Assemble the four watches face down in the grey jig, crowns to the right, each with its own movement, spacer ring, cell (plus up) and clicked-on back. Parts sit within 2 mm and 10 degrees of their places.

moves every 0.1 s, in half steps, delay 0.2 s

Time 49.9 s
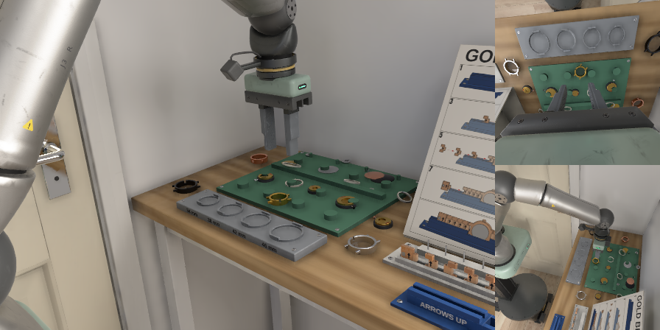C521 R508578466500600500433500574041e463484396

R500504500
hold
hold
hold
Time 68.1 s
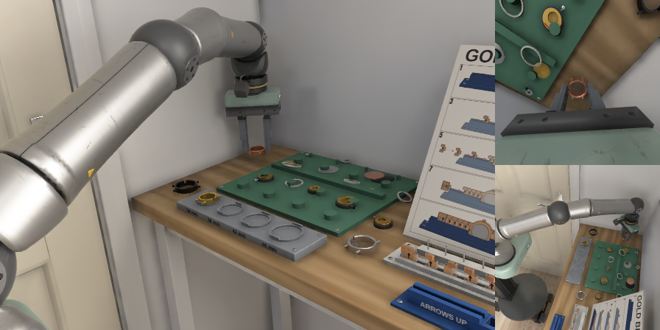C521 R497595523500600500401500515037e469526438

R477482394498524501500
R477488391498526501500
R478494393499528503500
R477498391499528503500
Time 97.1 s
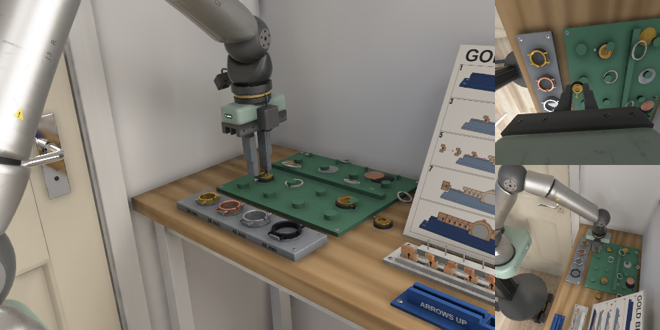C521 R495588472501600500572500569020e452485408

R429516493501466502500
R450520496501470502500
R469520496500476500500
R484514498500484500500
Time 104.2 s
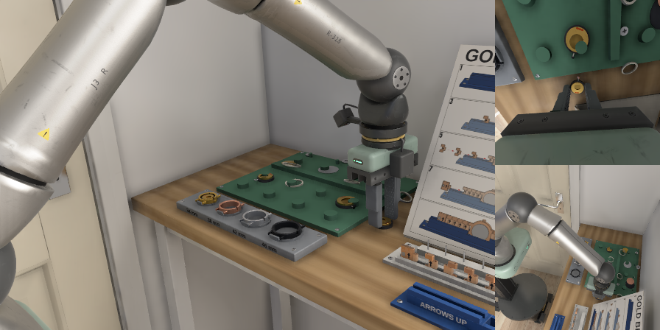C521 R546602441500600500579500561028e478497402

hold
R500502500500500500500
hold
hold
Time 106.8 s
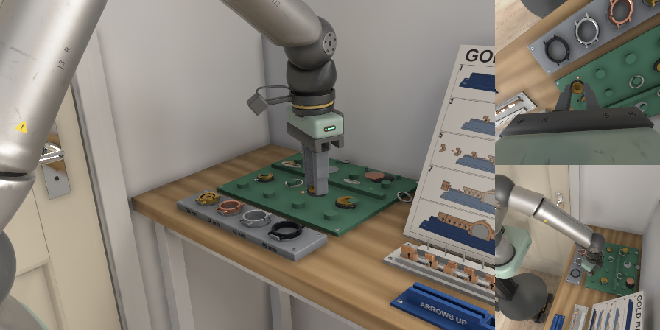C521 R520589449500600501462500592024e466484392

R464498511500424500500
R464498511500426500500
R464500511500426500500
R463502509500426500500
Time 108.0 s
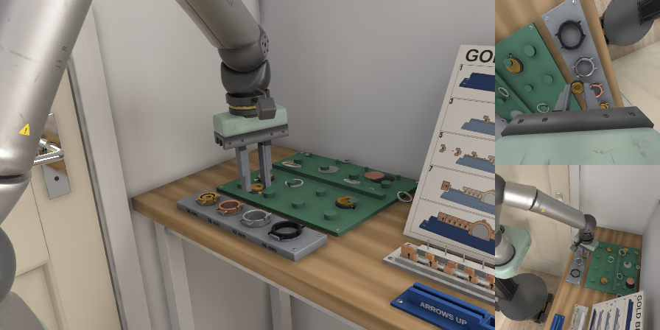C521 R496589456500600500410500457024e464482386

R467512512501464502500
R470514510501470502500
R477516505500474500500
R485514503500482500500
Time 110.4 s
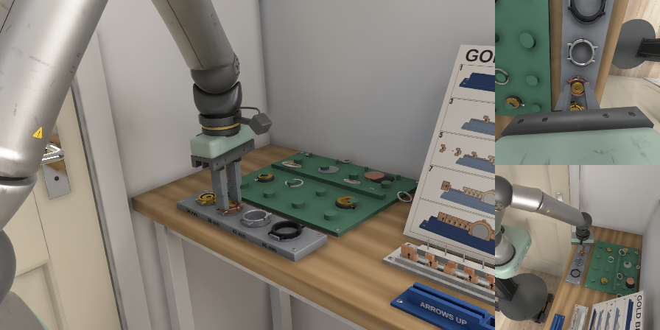C521 R484597459500600500440500420024e467484389

hold
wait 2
R501494502500502500500
R502486506500506500509
R507480519499518498500
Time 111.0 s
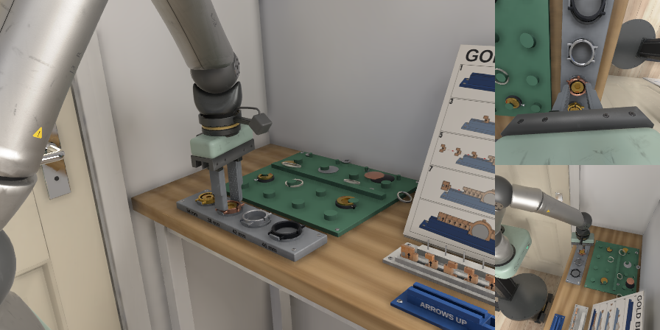C521 R484597459500600500440500420030e467484389

R516478535499534498500
R528482558500550500500
R537488576500562500500
R541496590500570500500
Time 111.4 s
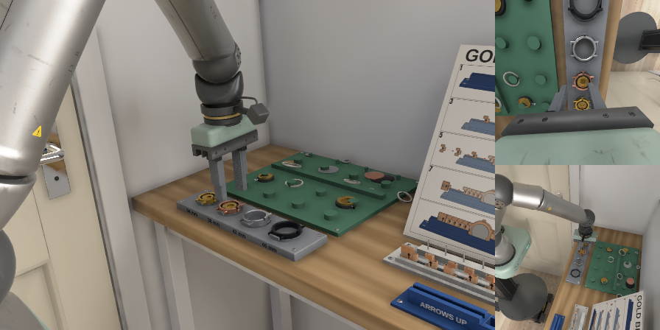C521 R486593464500600499429500429039e466484391

R543504593502576499493
R540512584502578499500
R533518569500574500500
R522520550500566500500
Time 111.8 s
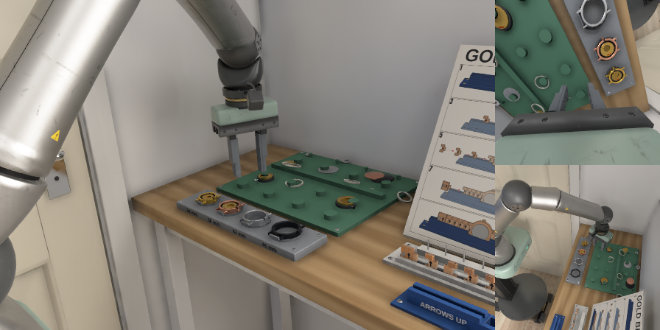C521 R495592482500600500403500474032e470493405

R515520531501558497500
R507516515501542497500
R503510505502526499500
R503506501500512500500
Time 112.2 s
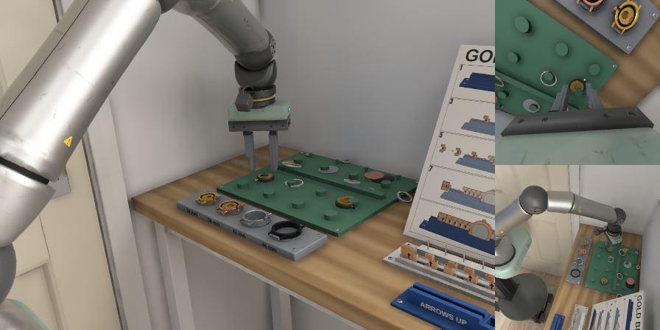C521 R500596494500600499403500525032e470501417

R500502500500504500500
R498502501
hold
hold
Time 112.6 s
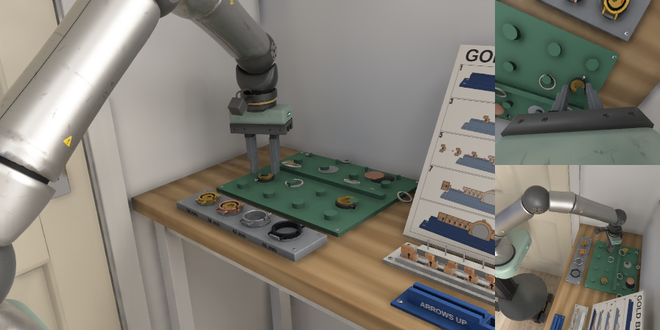C521 R501597495500600500407500537032e469502418

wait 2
R500502500
R500504500
R502506499
R502508499
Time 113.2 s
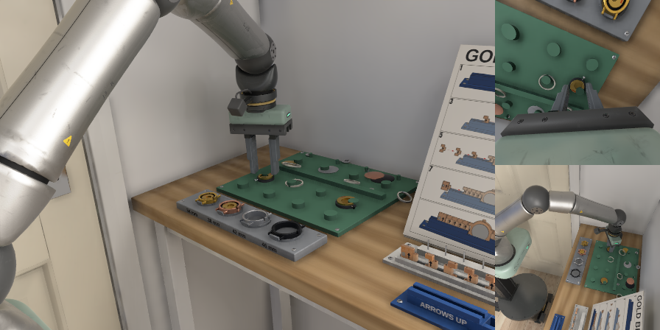C521 R501598495500600500407500537032e469502418

R500508500
R500508500
R500506500
R500504500
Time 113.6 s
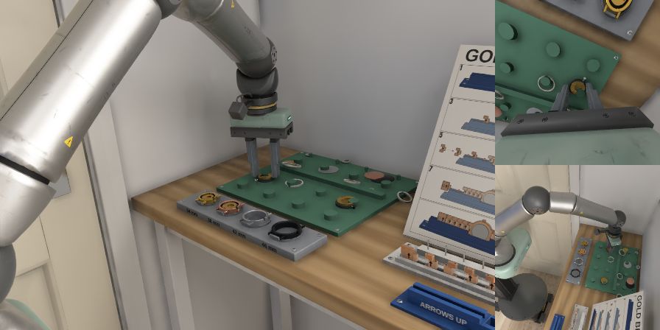C521 R501599495500600500407500537032e470502419

hold
R500502500500500500493
hold
hold
hold
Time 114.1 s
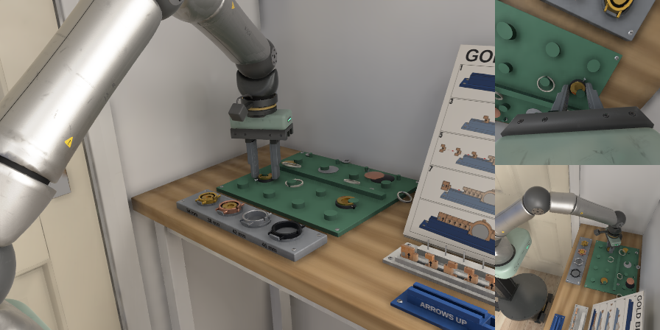C521 R501600495500600500407500537028e470503419

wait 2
R499498498
R499492498
R499482498
R500472496500496500500
R498468482500486500500
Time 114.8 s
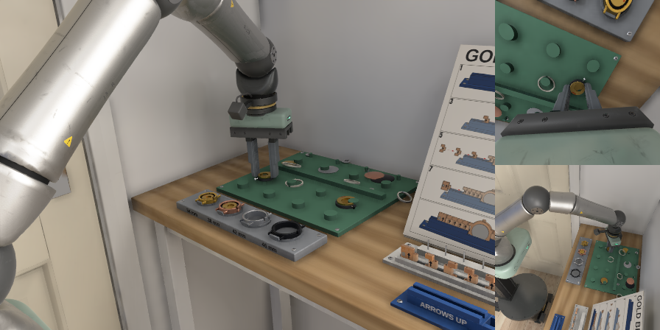C521 R501599494500600500407500537028e470502418

R496468467500476500500e502474463
R494472454500466500500
R496478446500456500500
R494484442498446501500
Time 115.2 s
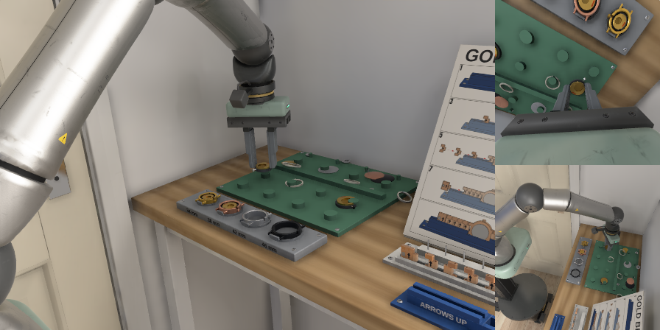C521 R500592489500600500403500524028e469498413

R493490441498438501500
R492494439501432502500
R493496438501430502500
R493498438498428501500
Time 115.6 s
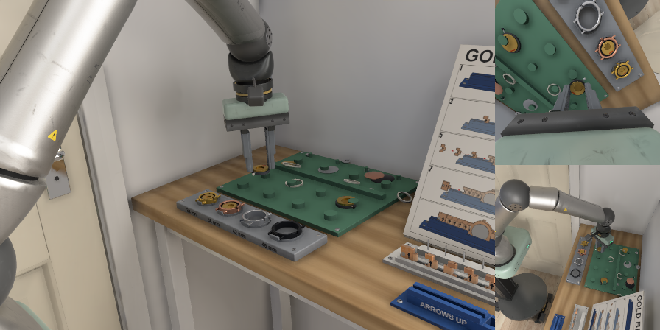C521 R498589476500600500402500481028e469491402

R493500441500426500500
R492502439500428500500
R493506438500430500500
R494510442500434500500
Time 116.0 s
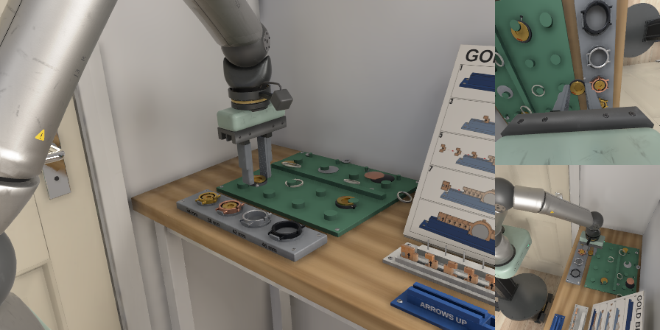C521 R497589463500600500427500432028e468486391

R494514447500440500500
R495518458498450501500
R496518472498460501500
R497514485500472500500
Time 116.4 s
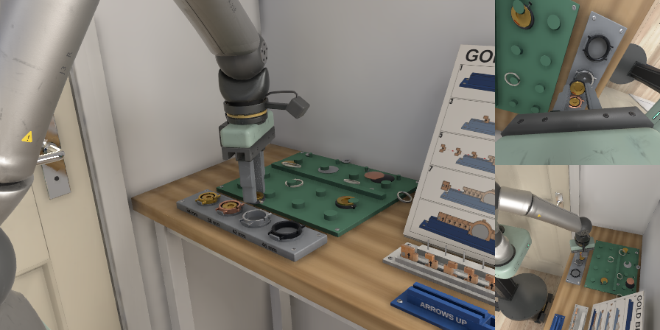C521 R495591450500600500467500406028e467482381

R498508494500482500500
R502506499500490500500
hold
R500500500
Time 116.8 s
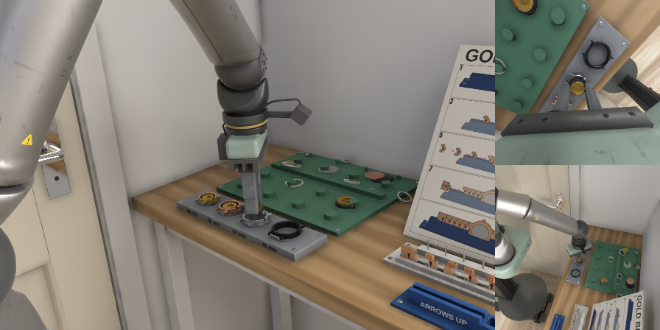C521 R495594447500600500486500401028e469483378

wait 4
R500502500
R500504500500498500500
R500508500
R500510500500498500500
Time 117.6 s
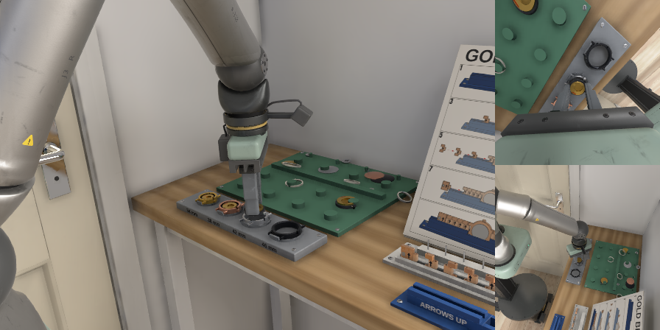C521 R495594447500600500486500401028e469483378

R500510500
R499508498
R500506500
R500504500
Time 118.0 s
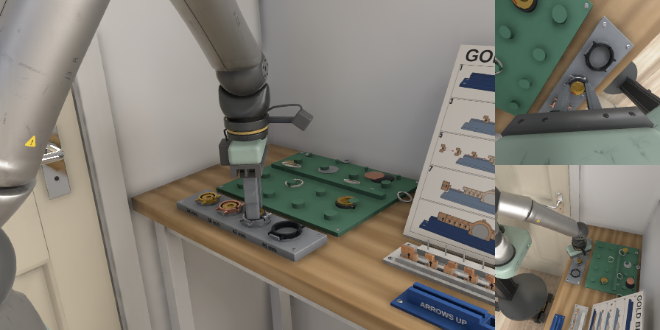C521 R495596447500600500488500401028e470484379

hold
hold
R500502500500500500510
R500500500500500500506
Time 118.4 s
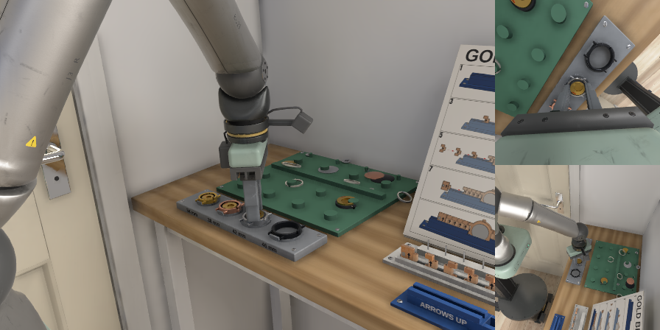C521 R495597447500600500488500401028e471484379

hold
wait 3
R500496500
R503490501500502500509
R513482506500508500500
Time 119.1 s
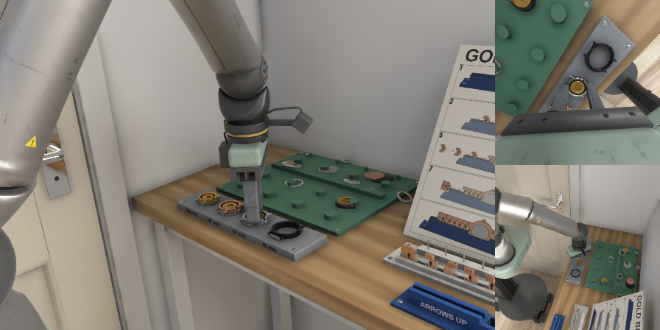C521 R495597447500600500488500401034e470484379

R527478509500514500500e508504497
R546480513500522500500
R564484518500530500500
R578490526500536500500
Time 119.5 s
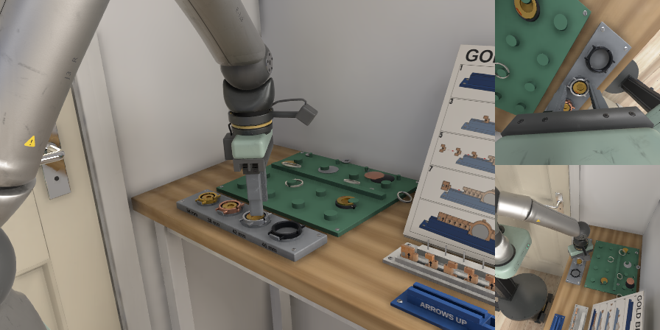C521 R498593448500600500482500402043e471484379

R588496526500538500500
R591504527500540500500
R586510526499542498493
R573516522499540498500
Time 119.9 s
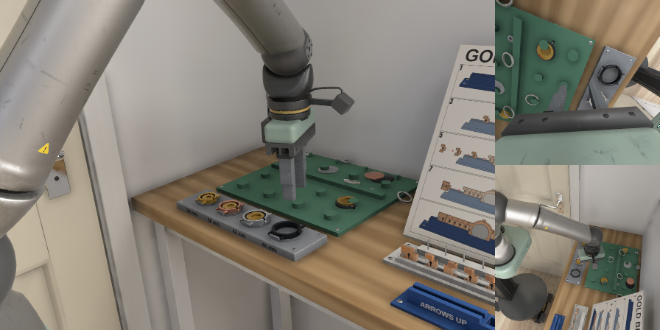C521 R515591453500600500457500410043e478489382

R559518517502536499500
R538520511502532499500
R522518508499528498500
R512514504499520498500
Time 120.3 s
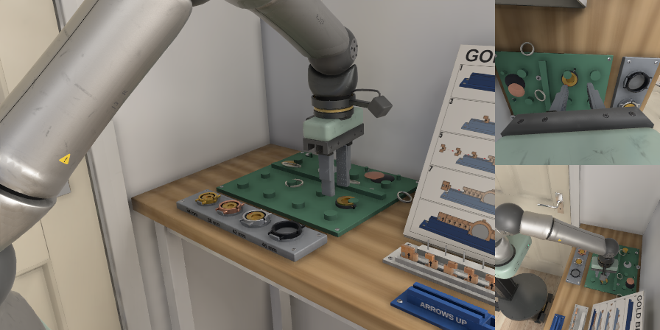C521 R531594458500600500432500427036e486498389

R504510500500512500500
R500504500
R500502500502502499500
hold
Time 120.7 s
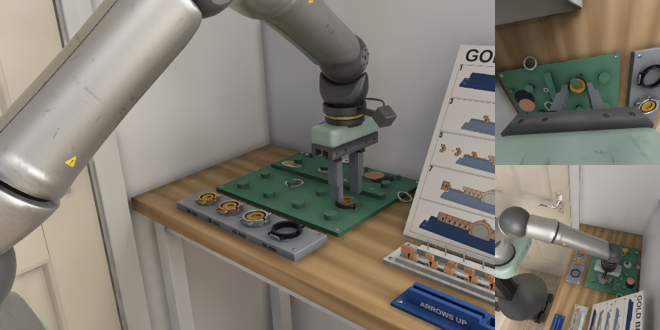C521 R534597459500600500421500439036e487501392

R500500500500500500500
hold
hold
hold
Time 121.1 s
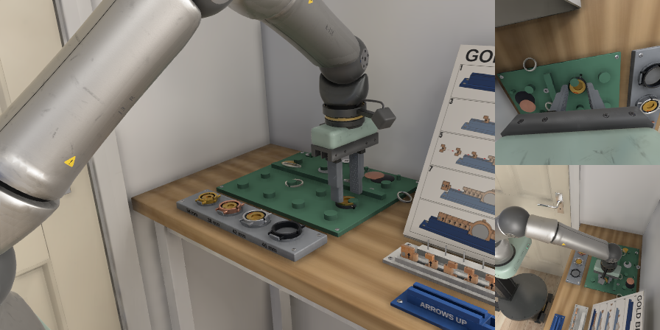C521 R534598459500600500420500439036e487501392

hold
R500502500
R500506500
R500508500
R500508500
R500508500
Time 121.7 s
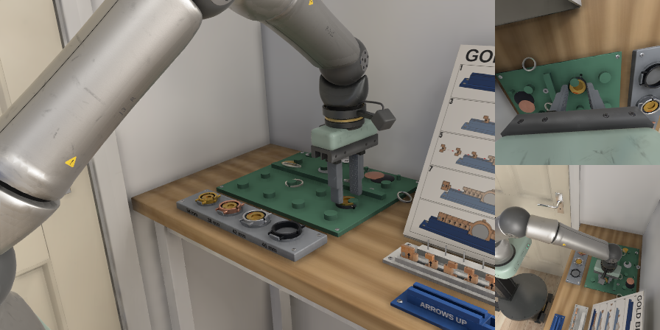C521 R534598459500600500421500439036e487501392

R500508500
hold
hold
R500502500500500500493
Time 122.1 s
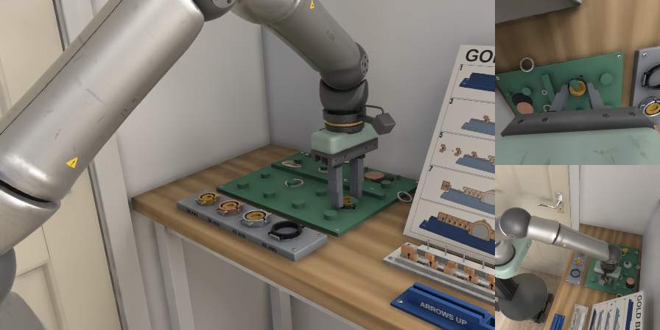C521 R534600459500600500421500439036e488501392

hold
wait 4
R500496500
R499490498
R499480498
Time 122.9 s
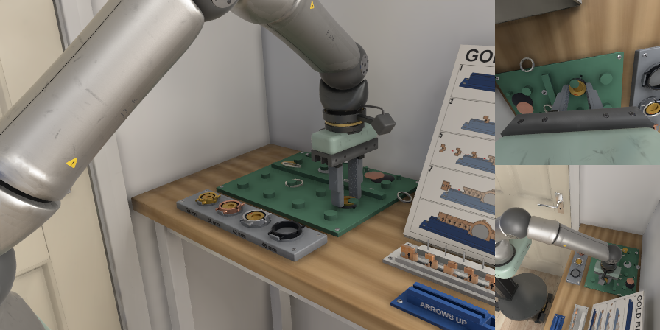C521 R534600459500600500421500439032e488501392

R495474496500498500500
R485470488500494500500
R472470475500488500500
R455474460500484500500
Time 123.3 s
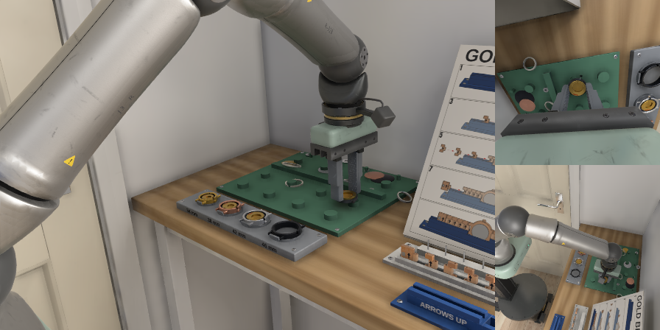C521 R534596459500600500421500439032e486500391

R441480445498480501500
R431488437498476501500
R427496435500474500500e453454449
R434504442501474502500
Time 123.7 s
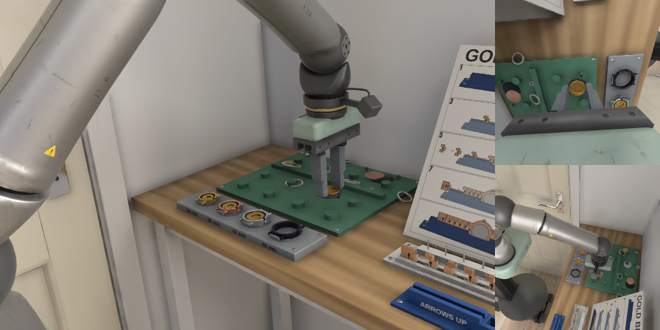C521 R524591450500600500429500430032e479490384

R448510453499476503500
R462514467498478501500
R476514477500482500500
R488512489500488500500
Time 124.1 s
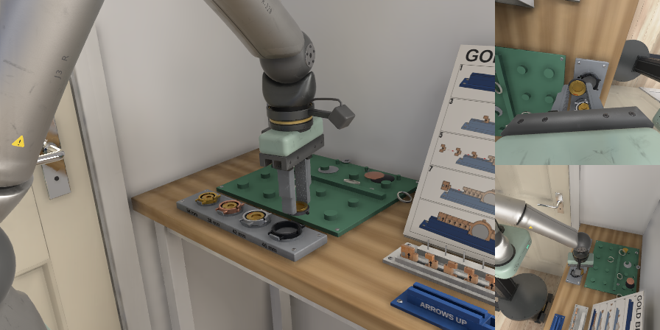C521 R510591437500600500444500417032e469482374

R496508498500492500500
hold
R502502499500498500500
hold
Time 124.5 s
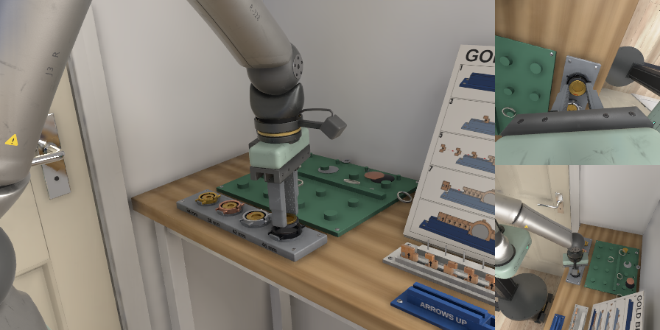C521 R507594434500600500453500412032e468481373

R500500500
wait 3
R500502500
R500504500
R498506501
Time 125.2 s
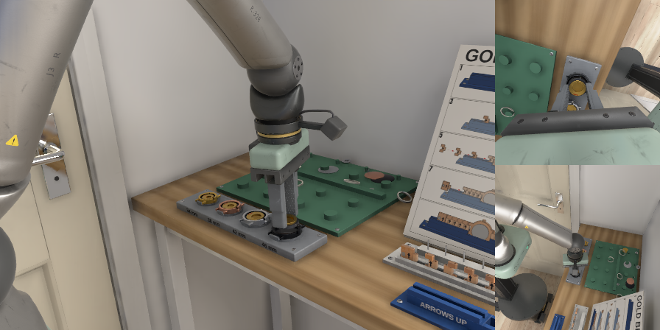C521 R507594434500600500454500411032e468481373

R498508501
R500510500
R500510500
R500508500
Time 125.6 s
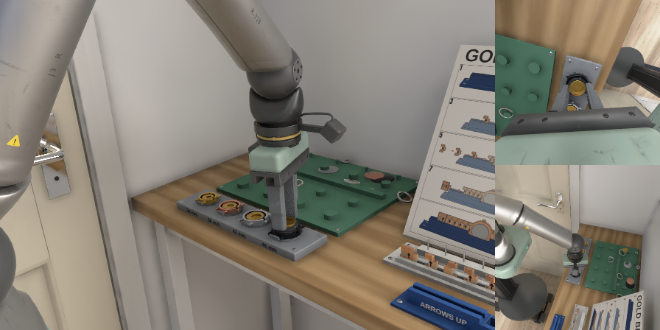C521 R507595434500600500454500411032e469482373

R500506500
hold
hold
R500500500500500500510
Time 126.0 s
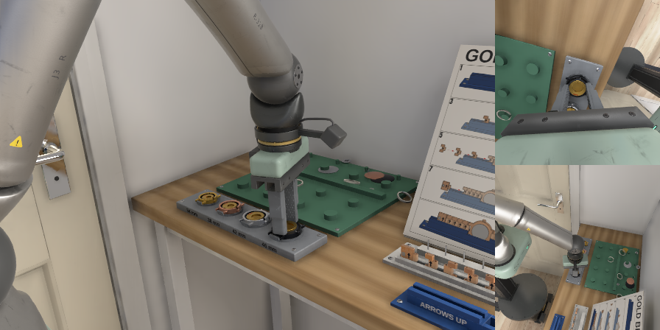C521 R507597434500600500454500411032e470482374

R500500500500500500506
hold
hold
hold
